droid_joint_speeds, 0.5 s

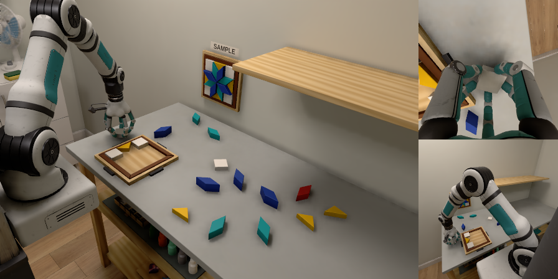R joints -36 35 102 0 43 23, 499 318 31, 0 0 -100, 97 23 0, 51, tips 0 -31 147, 30 -9 147, 21 29 147, -20 27 147, -30 -11 146. Torso joints 622. Base. Camera -114 -735 722, 64 56 -52, 68 -73 4

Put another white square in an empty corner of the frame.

[0.18, -0.39, 0.48, 0.00, -0.09, -0.59, 0.77, 0.000, 0.000, 0.000, 0.000, 0.000, 0.000, 0.000, 0.000, 0.000, 0.000, 0.000, 0.000, 0.000, 0.002, 0.001, 0.000, 0.000, 0.000, 0.000]
